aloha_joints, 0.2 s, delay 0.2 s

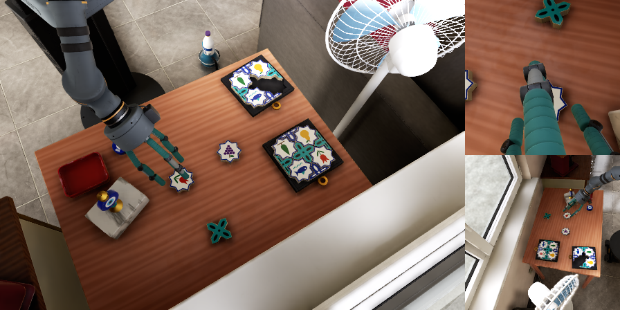R joints -52 97 58 80 -103 -39 53, 659 -166 65, 64 8 -77, 49 -81 32, 77. Torso joints 723. Base. Camera 944 -285 836, -24 31 -92, 75 66 2
[-0.906, 1.691, 1.015, 1.398, -1.801, -0.682, 0.917, 0.60, 0.723, 0.000, 0.000, 0.000]

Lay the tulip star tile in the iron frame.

[-0.904, 1.681, 1.020, 1.392, -1.801, -0.676, 0.917, 0.60, 0.723, 0.000, 0.000, 0.000]
